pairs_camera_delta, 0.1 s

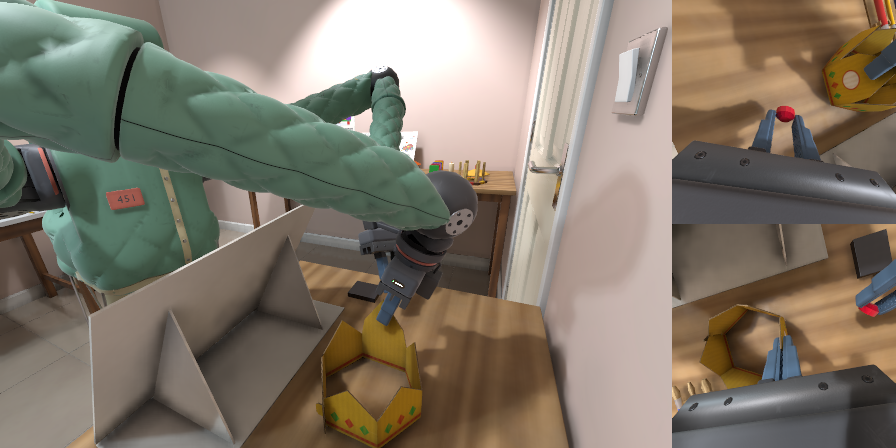R 82 148 494, -26 83 50, 49 -33 81, 1. L 122 130 633, 15 97 -19, -85 3 -53, 24. Base. Camera 423, -6 -94 -35

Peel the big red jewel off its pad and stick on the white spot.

R: position x=+0 y=+0 z=+0 grip=-1 | L: position x=+3 y=+5 z=-14 rotation rx=-4.9 ry=+8.1 rz=-2.6 grip=-9 | base forward=+0 left=+0 turn_left=+0.0
